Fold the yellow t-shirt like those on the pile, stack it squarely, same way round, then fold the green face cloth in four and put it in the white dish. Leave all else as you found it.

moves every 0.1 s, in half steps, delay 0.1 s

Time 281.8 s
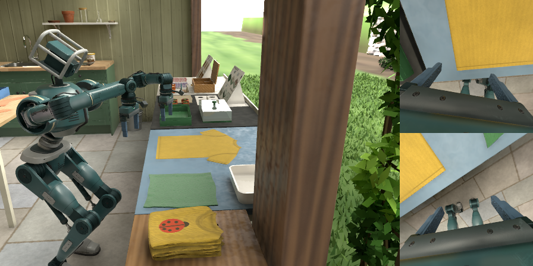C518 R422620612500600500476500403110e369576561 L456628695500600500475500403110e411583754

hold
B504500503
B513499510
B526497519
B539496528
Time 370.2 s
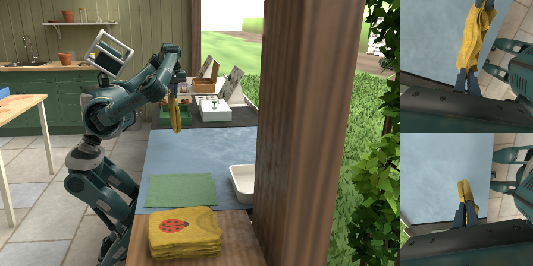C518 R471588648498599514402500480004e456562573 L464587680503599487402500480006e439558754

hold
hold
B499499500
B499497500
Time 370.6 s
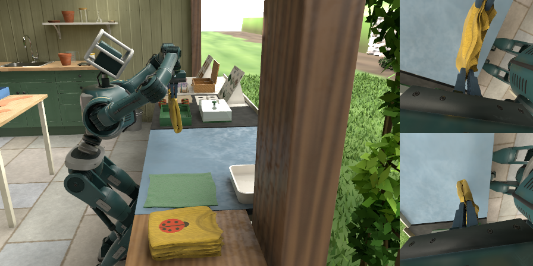C518 R471588648498599514402500480004e456562573 L464587680503599487402500480006e439558754

B499496500
B500494500
B500492500
B499490500
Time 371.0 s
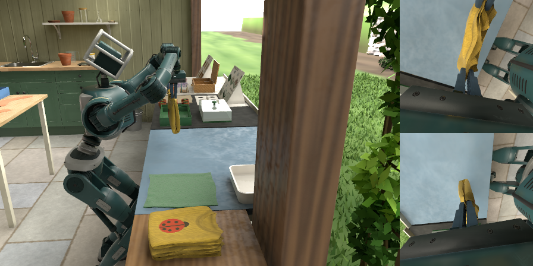C518 R470588645498599514402500480004e456562570 L464587678503599487402500480006e439558751

B499488500
B499486500
B499485500
B498484500
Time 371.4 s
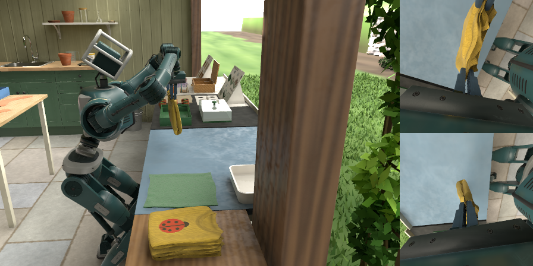C518 R470588640498599514402500480004e456562566 L464587673503599487402500480006e439558747

B498482500
B498480501
B498478501
B498476500
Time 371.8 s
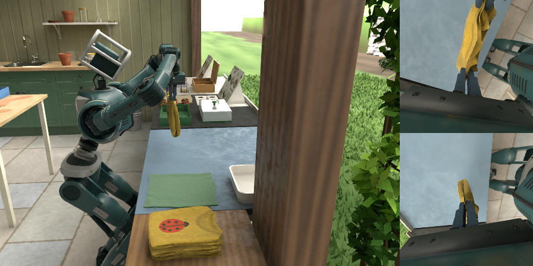C518 R470588632498599514402500480004e456562558 L463587665503599487402500480006e439558740

B498475500
B498474500
B498473500
B498472500
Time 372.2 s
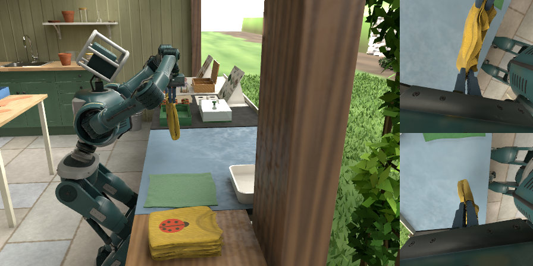C518 R470588620498599514402500480004e456562544 L463587652503599487402500480006e439558726

B498470501
B497469501
B497467500
B497467500
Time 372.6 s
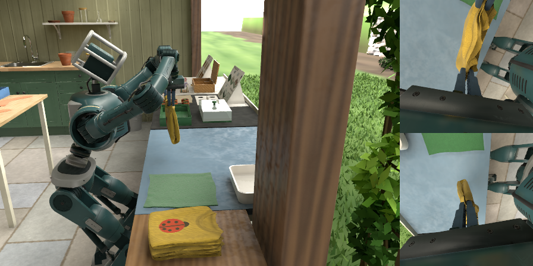C518 R470588606498599514402500480004e456562531 L463587639503599487402500480006e439558712

B497466501
B497465501
B497463500
B497463500
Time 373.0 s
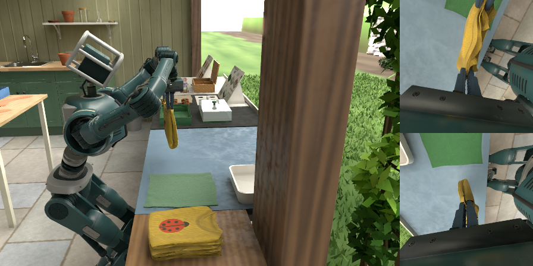C518 R470587593498599514402500480004e456562520 L463587626503599487402500479006e438558701

B497462500
B497462501
B496461501
B496460500
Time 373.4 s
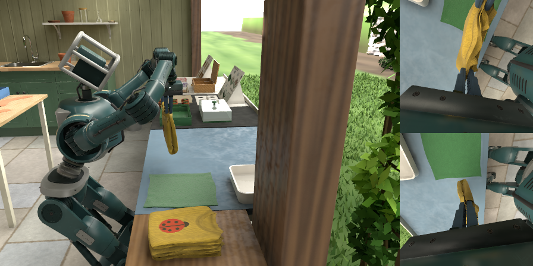C518 R470588574497599514402500479004e456562499 L463587607503599487402500479006e438558680

B497460500
B497460501
B497459501
B496459500
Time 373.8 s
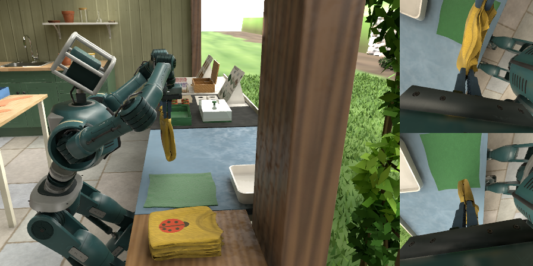C518 R470588557497599514402500479004e456562482 L463587589503599487402500479006e438558663

B496459500
B496459500
B497459501
B497459501
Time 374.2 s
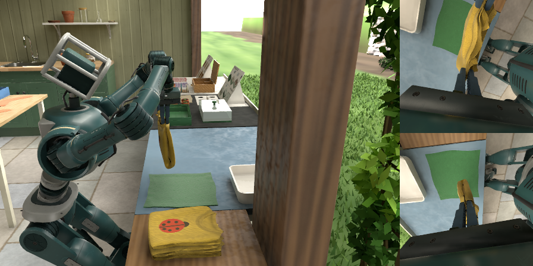C518 R470588539497599514402500479004e456562464 L463587571503599487402500479006e438558645

B497460501
B496460500
B496460500
B497460500
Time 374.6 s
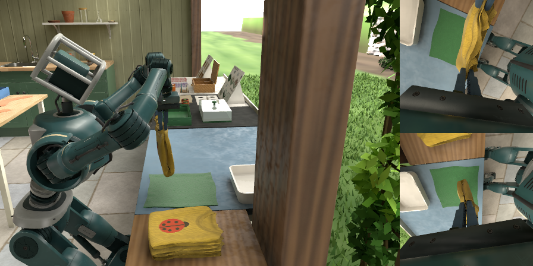C518 R470588524497599514402500479004e456562450 L463587556503599487402500479006e438558632

B497460501
B497462501
B496463500
B497463500
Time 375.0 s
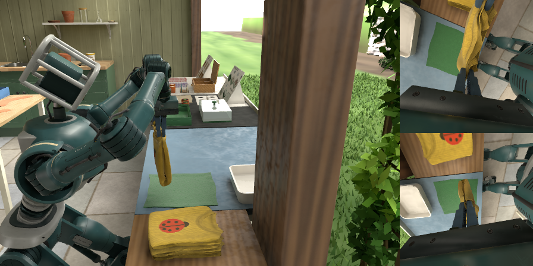C518 R470588507497599514402500479004e457562433 L463587539503599487402500479006e437558615

B497463500
B497464501
B497466501
B497467501
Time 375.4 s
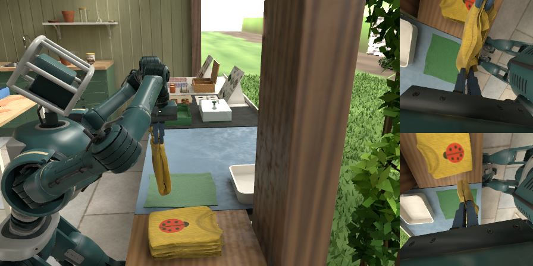C518 R470588491497599514402500479004e457562417 L463587523503599487402500479006e437558599

B497468500
B497468500
B498470500
B498471500
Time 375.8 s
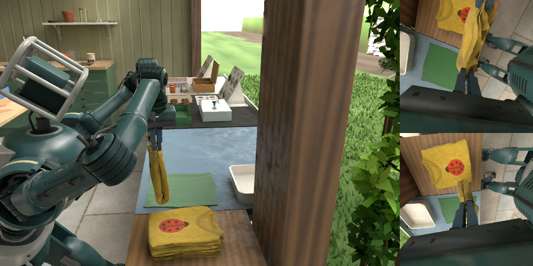C518 R470588477497599514402500479004e457562403 L462587509503599487402500479006e437558584

B498473500
B497474501
B498475501
B498477500
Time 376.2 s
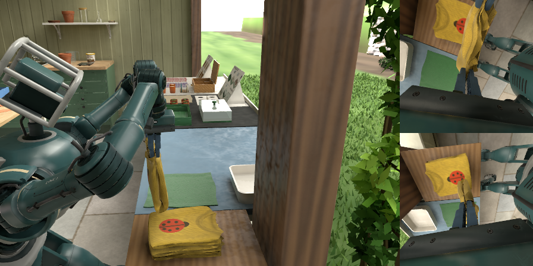C518 R470587464497599514402500478004e457562389 L462587496503599487402500478006e437558570

B498479500
B498480500
B499481500
B499483500
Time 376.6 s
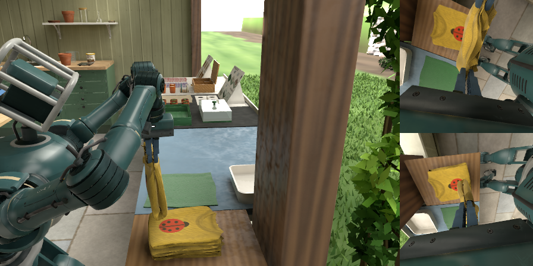C518 R470587456497599514402500479004e457562382 L462587488503599487402500478006e437558563

B499485500
B498487500
B499488500
B499490501
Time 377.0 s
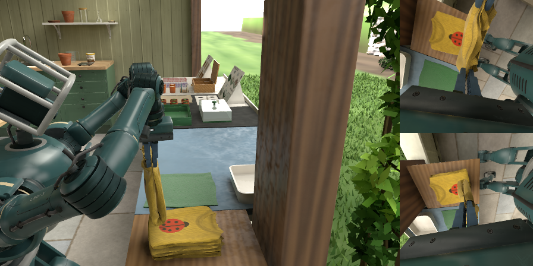C518 R470588450497599514402500479004e457562375 L463587482503599487402500478006e437558556

B499492501
B499493500
B500495500
B500497500
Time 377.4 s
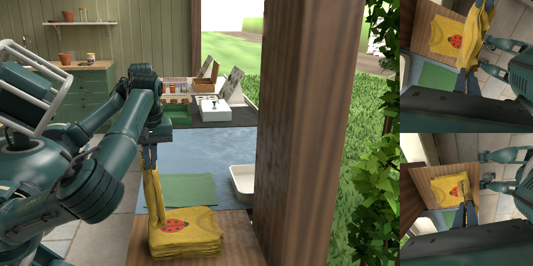C518 R470587446497599514402500478004e457562371 L463587478503599487402500478006e437558552

hold
hold
hold
hold
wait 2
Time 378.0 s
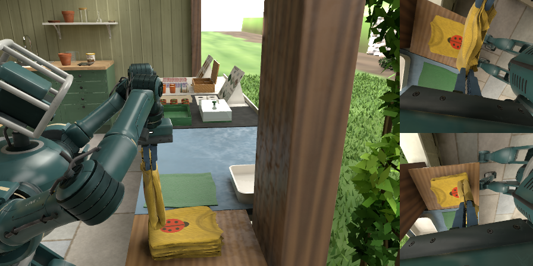C518 R470588446497599514402500478004e457562370 L463587478503599487402500478006e437558552

hold
R498502499 L498502499
R491512496 L491512496
R482522491 L482522494
R482526491 L482526494
R486526492 L485526494
